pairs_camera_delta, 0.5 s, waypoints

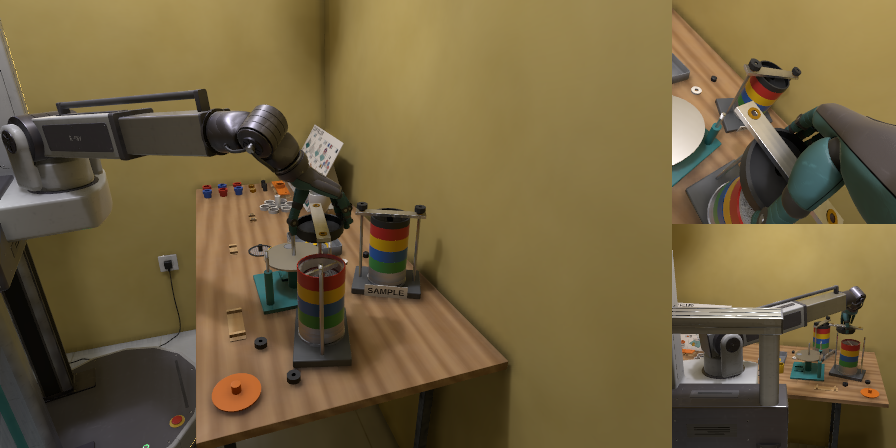R -34 0 816, -1 91 41, 89 -18 43, 93, tips 14 -9 122, 21 100 120, 4 99 123, -13 95 119, -28 95 102. Base. Camera 1376, 0 -91 -40

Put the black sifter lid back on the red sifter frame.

position x=+15 y=+30 z=-16 rotation rx=-0.4 ry=+3.9 rz=+1.4 grip=-14 thumb thumb_x=+0 thumb_y=+9 thumb_z=+1 index index_x=-1 index_y=-5 index_z=+2 middle middle_x=+0 middle_y=-8 middle_z=+1 ring ring_x=+0 ring_y=-2 ring_z=+0 little little_x=+0 little_y=+1 little_z=+0 | base forward=+0 left=+0 turn_left=+0.0
